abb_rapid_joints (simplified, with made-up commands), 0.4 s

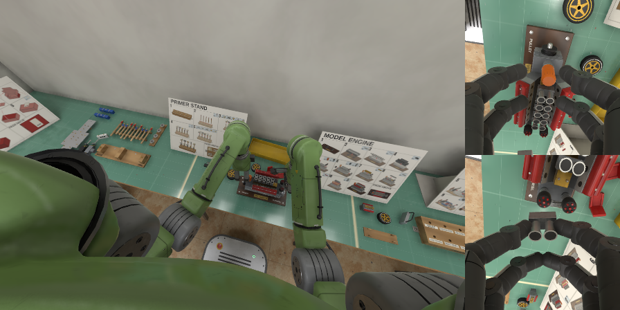R joints -14 -30 67 77 106 153 111, 413 -152 191, 2 -15 -99, 97 25 -2, 18, tips 18 -16 147, 18 18 147, -18 6 142, -18 -6 142. L joints -19 -30 70 73 63 -141 -96, 414 50 193, 2 -14 -99, 99 13 0, 31, tips 18 24 147, 18 -23 147, -18 -23 146, -18 23 146. Torso joints 820. Base. Camera 97 16 851, 50 13 -85, 26 -97 0
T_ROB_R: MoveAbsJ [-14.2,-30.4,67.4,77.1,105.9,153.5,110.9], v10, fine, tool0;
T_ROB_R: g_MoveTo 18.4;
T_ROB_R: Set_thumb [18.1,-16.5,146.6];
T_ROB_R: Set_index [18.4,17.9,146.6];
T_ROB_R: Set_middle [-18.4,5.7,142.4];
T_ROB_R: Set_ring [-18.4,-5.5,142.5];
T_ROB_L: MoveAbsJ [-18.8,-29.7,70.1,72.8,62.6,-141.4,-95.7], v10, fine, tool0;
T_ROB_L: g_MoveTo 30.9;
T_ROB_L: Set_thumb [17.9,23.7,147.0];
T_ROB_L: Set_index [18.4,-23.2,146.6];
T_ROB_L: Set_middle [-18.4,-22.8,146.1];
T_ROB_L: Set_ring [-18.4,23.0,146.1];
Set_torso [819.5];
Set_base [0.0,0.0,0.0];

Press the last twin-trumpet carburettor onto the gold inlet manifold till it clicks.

T_ROB_R: MoveAbsJ [-23.2,-19.3,57.4,71.8,97.7,155.6,130.6], v150, fine, tool0;
T_ROB_R: g_MoveTo 3.6;
T_ROB_R: Set_thumb [18.1,0.4,139.7];
T_ROB_R: Set_index [18.4,-6.5,135.6];
T_ROB_R: Set_middle [-18.4,-5.5,137.2];
T_ROB_R: Set_ring [-18.4,6.0,136.3];
T_ROB_L: MoveAbsJ [-7.5,-36.1,73.1,76.0,62.0,-147.3,-99.3], v300, fine, tool0;
T_ROB_L: g_MoveTo 30.7;
T_ROB_L: Set_thumb [18.0,23.7,147.1];
T_ROB_L: Set_index [18.4,-23.1,146.7];
T_ROB_L: Set_middle [-18.4,-22.6,146.0];
T_ROB_L: Set_ring [-18.4,23.3,146.2];
Set_base [0.0,0.1,0.0];
